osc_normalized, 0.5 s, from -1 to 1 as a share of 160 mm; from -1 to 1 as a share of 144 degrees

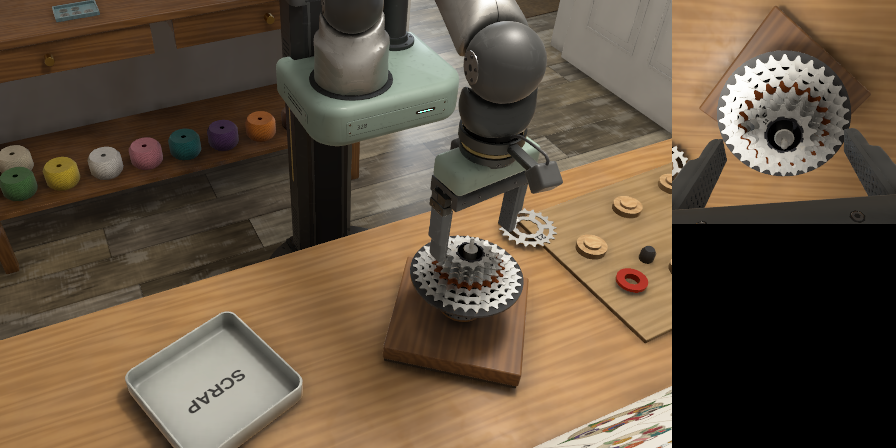R 645 -122 168, 0 0 -100, 11 -99 0, 93. Base. Camera 1123 -512 711, -68 30 -66, 41 91 0

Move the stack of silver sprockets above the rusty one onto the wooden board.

[0.000, 0.001, -0.203, 0.000, 0.000, 0.000, -0.69, 0.000, 0.000, 0.000]
